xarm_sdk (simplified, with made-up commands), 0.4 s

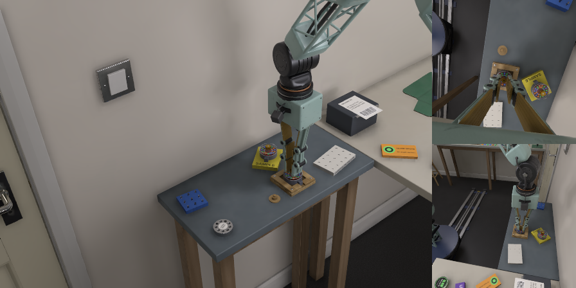R 890 -144 60, 0 0 -100, 100 6 0, 15. Camera 70 636 990, 67 -43 -60, -58 -81 -7
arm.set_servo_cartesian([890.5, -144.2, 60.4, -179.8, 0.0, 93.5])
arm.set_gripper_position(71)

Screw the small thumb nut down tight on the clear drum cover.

arm.set_servo_cartesian([890.4, -144.5, 60.4, -179.8, 0.1, 56.2])
arm.set_gripper_position(42)
